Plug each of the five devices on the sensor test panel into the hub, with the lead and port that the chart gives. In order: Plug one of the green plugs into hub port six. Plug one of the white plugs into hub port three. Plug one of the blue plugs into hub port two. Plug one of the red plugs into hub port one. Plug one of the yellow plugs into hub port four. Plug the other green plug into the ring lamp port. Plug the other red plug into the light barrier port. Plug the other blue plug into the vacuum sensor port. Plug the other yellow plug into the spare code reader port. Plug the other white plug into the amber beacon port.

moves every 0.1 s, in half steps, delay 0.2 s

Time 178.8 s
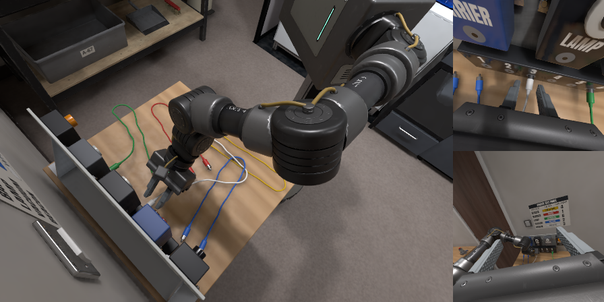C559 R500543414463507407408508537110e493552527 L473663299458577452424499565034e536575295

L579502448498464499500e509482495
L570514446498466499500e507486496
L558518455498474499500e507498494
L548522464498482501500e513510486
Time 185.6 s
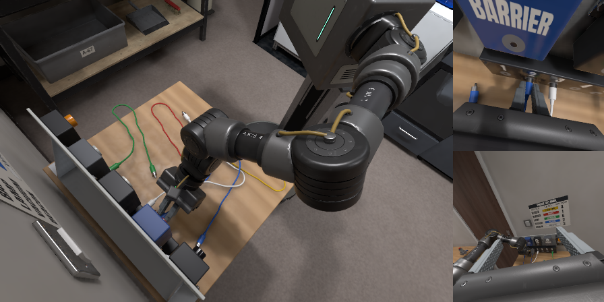C559 R500543413463507407408508537110e493552527 L477669289457576452425500567014e544580288

hold
L500500500500500500520
hold
hold
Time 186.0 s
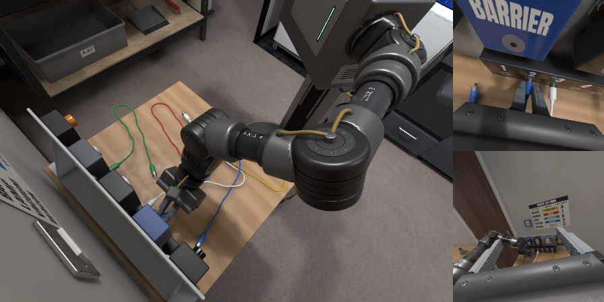C559 R500543413463507407408508537110e493552527 L477669289457576452425500567014e544580288

hold
L505492505
L515476517
L523462533504492499500
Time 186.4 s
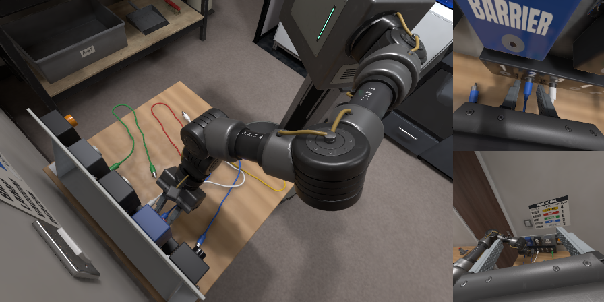C559 R500543413463507407408508537110e493552527 L477669289457576452426500567034e544580288

L528458550510470497500e460456542
L530462564515448494500e428438579
L527470569515432494500e413428608
L524482566512422492500e416436620
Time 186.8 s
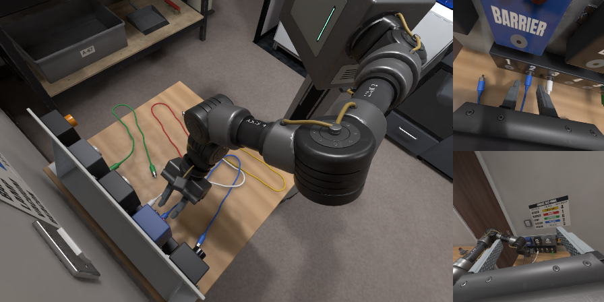C559 R501543413463507407408508537110e493552527 L482663296463579451418498558034e537572295

L521492563509418494500e422454625
L521496561505418495500e431468626
L519500563498418494500e438486624
L518504566495420495500e445504620
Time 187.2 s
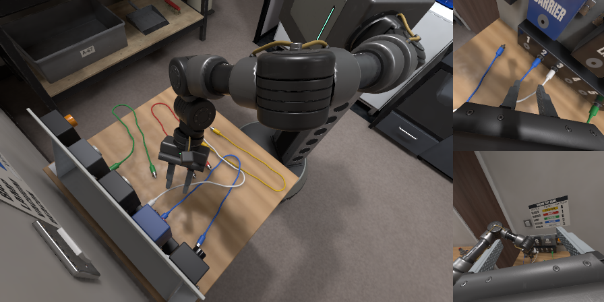C559 R500543414463507407408508537110e493552527 L486660309493584446401498511034e522562318

L519512570490424494500e450526615
L518516568488434495500e460534604
L516520560491456496500e472532580
L514518544495474497500e484520554
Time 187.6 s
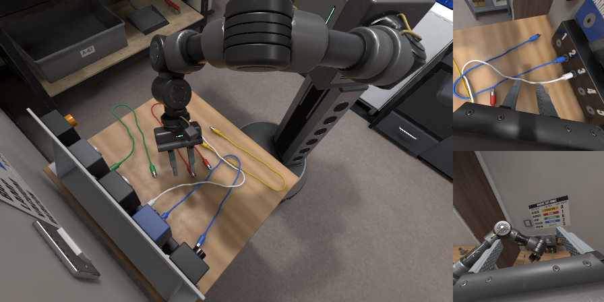C559 R500543414463507407408508537110e493552527 L490661322524581447409500459034e513566340

L508510523
hold
hold
hold
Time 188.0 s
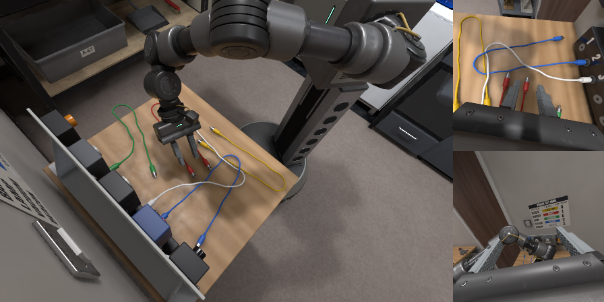C559 R500543414463507407408508537110e493552527 L492664329534579449417500444034e511568347

L503524495498500501496
L504546491
L507558488500502500500
L505552488
L506542490
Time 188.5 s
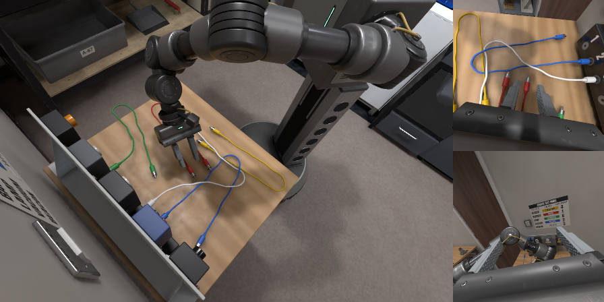C559 R500543414463507407408508537110e493552527 L492669328534579449417500444030e510574346

L504530493
L503516497
hold
L500500500
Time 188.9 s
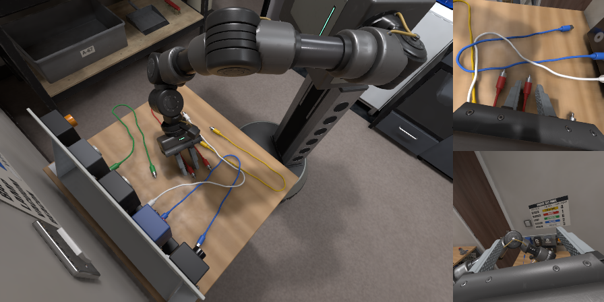C559 R500543413463507407408508537110e493552527 L493677326534579449416500445030e509579345

L500500500500500500470
hold
hold
hold
hold
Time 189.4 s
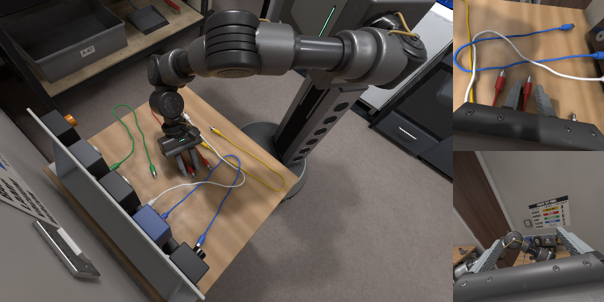C559 R500543413463507407408508537110e493552527 L493677326534579449416500445020e509579345

hold
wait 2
L502478493
L502454483501506502500
L504432468507526502500
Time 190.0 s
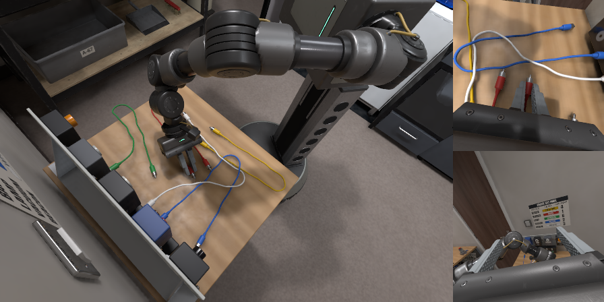C559 R500543413463507407408508537110e493552527 L493676326534579449416500445013e509578345

L507426459513548503500e539396438
L510432445515566502500e554398415
L510448437513576503500e565422395
L510468429507580504500e572460375
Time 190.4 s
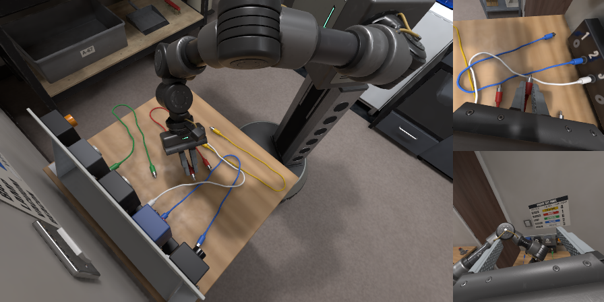C559 R500543414463507407407508537110e493552527 L494663318517583447405501470013e516560333

L509484427503582503500e578492365
L510496421497582505500e585514363
L505506420493582506500e599538359
L498522422488576508500e609572359
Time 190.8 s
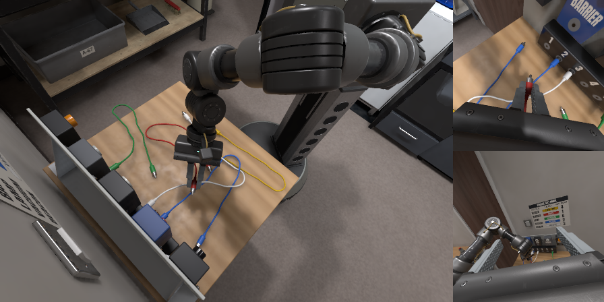C559 R500543413463507407408508537110e493552527 L496659304486585448403499525013e531556308

L488534426485566506500e612598370
L478542435487544506500e590600405
L469542448493522504500e558584445
L467532463e531564471
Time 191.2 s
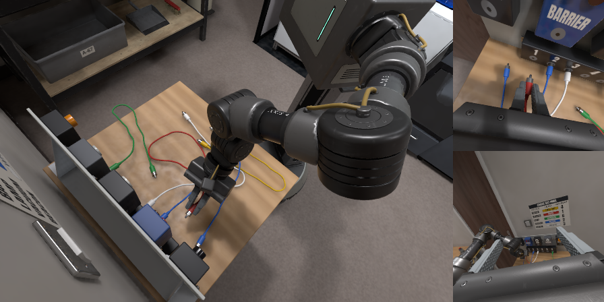C559 R501543413463507407408508537110e493552527 L494664290461580454423500564013e551572284

L472520472
L483510484
hold
hold
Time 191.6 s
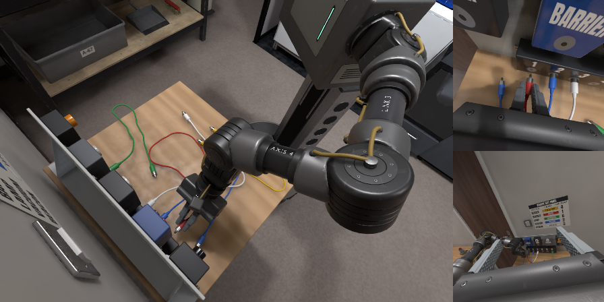C559 R500543414463507407408508537110e493552527 L489669284459579454425500567013e556580280

hold
L500498500500502500500
hold
L500500500
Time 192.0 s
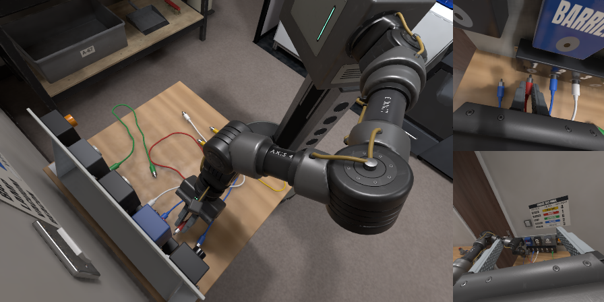C559 R500543413463507407408508537110e493552527 L489669284459579454426500567013e556581280

hold
hold
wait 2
L497500497
L494500493
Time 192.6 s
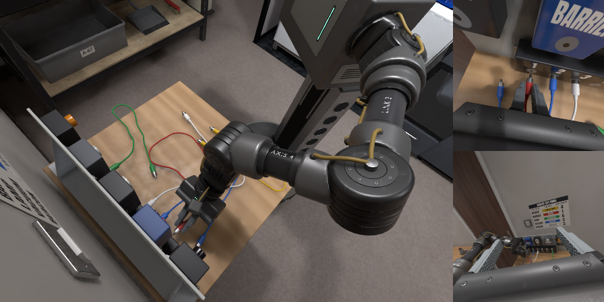C559 R500543413463507407408508537110e493552527 L489669284459579454426500567013e556581280

L489500490
L489498489
L486498487
L486498485
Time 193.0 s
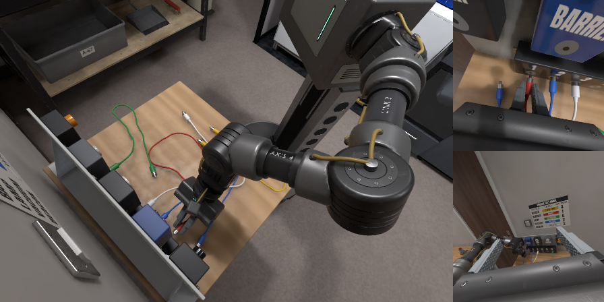C559 R500543413463507407408508537110e493552527 L488669283459579454426500567013e556581280

L486498485
L486498485
hold
hold
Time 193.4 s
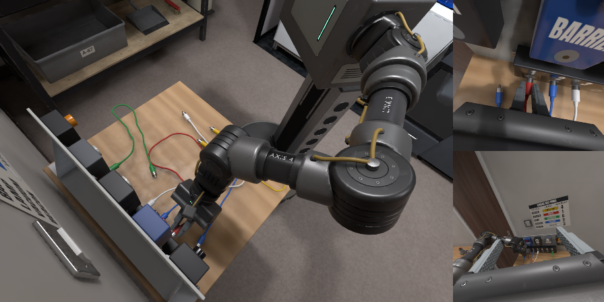C559 R501543414463507407408508537110e493552527 L487669281460580455426500567013e556581280

L498498499
L501498504
hold
L502498506
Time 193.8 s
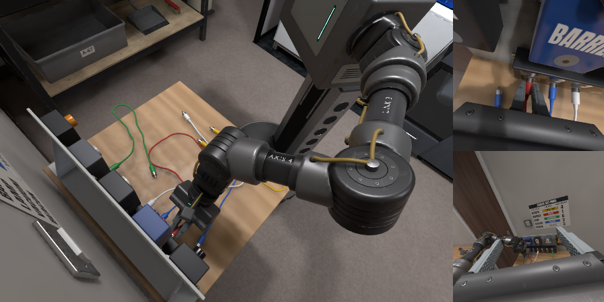C559 R501543414463507407408508537110e493552527 L486669281459579455426500567013e556581280

hold
hold
L503498503
hold
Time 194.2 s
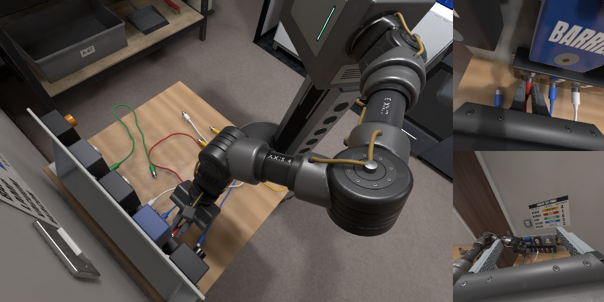C559 R500543413463507407408508537110e493552527 L486669281459579454426500567013e556581280

hold
L503498503500500500521
hold
hold
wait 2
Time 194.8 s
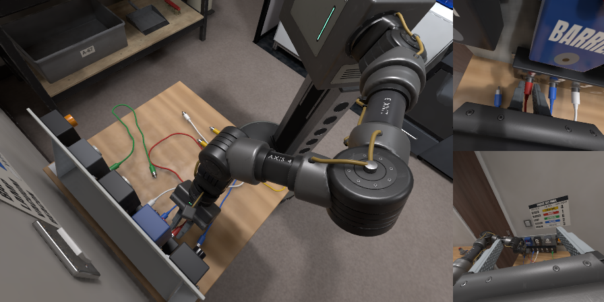C559 R500543413463507407408508537110e493552527 L486669281459579454426500567032e556581280

hold
L506492507
L515474519
L525458539501506498500
